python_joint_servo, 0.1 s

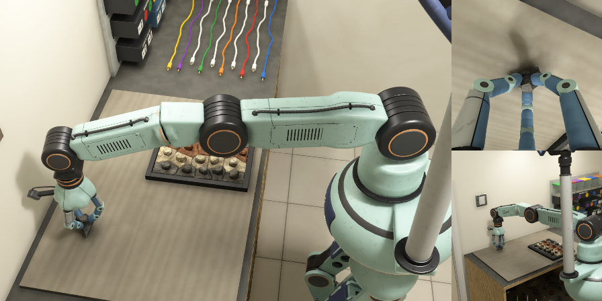R joints -13 78 22 -1 75 113, 692 160 47, 0 0 -100, -17 -99 0, 17, tips 0 -16 146, 13 7 146, -16 10 146. Torso joints 315. Base. Camera 222 876 1145, 11 -67 -73, -99 -17 1
arm.servo_j([-0.222, 1.365, 0.392, -0.013, 1.305, 1.966])
arm.gripper.move(0.017)
arm.move_thumb(0.000, -0.016, 0.146)
arm.move_index(0.013, 0.007, 0.146)
arm.move_middle(-0.016, 0.010, 0.146)
torso.move(0.315)
base.move(0.000, 0.000, 0.000)

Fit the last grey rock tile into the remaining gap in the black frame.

arm.servo_j([-0.221, 1.300, 0.444, -0.013, 1.318, 1.965])
arm.gripper.move(0.002)
arm.move_thumb(0.000, -0.008, 0.142)
arm.move_index(0.003, 0.001, 0.140)
arm.move_middle(-0.005, 0.003, 0.140)
